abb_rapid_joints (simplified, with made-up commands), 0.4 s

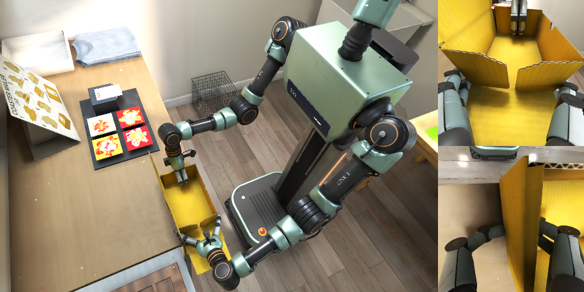R joints 25 -8 72 10 -98 -84, 545 -104 8, -3 30 -95, 3 95 30, 17, tips 0 -17 128, 12 17 131, -12 17 131. L joints 30 8 44 72 -87 -17, 558 105 21, 3 -91 -42, -100 -2 -1, 126, tips 0 86 140, 12 -81 143, -12 -76 145. Torso joints 746. Base. Camera 700 421 1028, -30 -49 -82, -90 43 7
T_ROB_R: MoveAbsJ [25.4,-8.2,72.0,10.1,-98.1,-83.9], v10, fine, tool0;
T_ROB_R: g_MoveTo 17.1;
T_ROB_R: Set_thumb [0.0,-17.0,128.1];
T_ROB_R: Set_index [11.5,17.4,130.6];
T_ROB_R: Set_middle [-11.5,17.1,130.6];
T_ROB_L: MoveAbsJ [30.3,8.0,43.5,72.0,-87.1,-17.1], v10, fine, tool0;
T_ROB_L: g_MoveTo 126.1;
T_ROB_L: Set_thumb [0.0,85.8,139.5];
T_ROB_L: Set_index [11.5,-80.9,142.6];
T_ROB_L: Set_middle [-11.5,-76.3,145.5];
Set_torso [746.5];
Set_base [0.0,0.0,0.0];

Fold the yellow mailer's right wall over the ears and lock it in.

T_ROB_R: MoveAbsJ [28.5,-9.2,67.2,7.4,-100.4,-82.8], v50, fine, tool0;
T_ROB_R: g_MoveTo 18.3;
T_ROB_R: Set_thumb [0.0,-17.2,127.2];
T_ROB_R: Set_index [11.5,18.5,130.5];
T_ROB_R: Set_middle [-11.5,18.0,130.5];
T_ROB_L: MoveAbsJ [30.0,7.9,44.0,72.1,-86.8,-17.1], v10, fine, tool0;
T_ROB_L: Set_thumb [0.0,78.2,143.6];
T_ROB_L: Set_index [11.5,-77.6,144.1];
T_ROB_L: Set_middle [-11.5,-69.2,148.6];
Set_base [0.0,-0.1,0.0];
